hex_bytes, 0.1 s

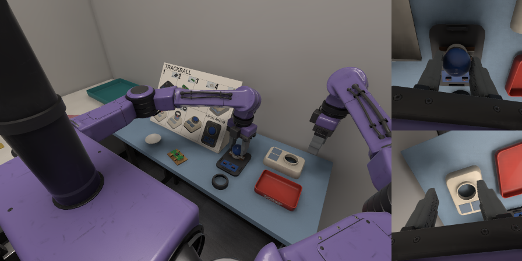R 391 415 453, 0 100 0, -71 0 -70, 62. L 153 490 522, 0 100 1, 67 1 -74, 43. Base. Camera 1348, -1 61 79, 100 2 0

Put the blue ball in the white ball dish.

80080080080080080055E8037FF7CF800800800945800800800
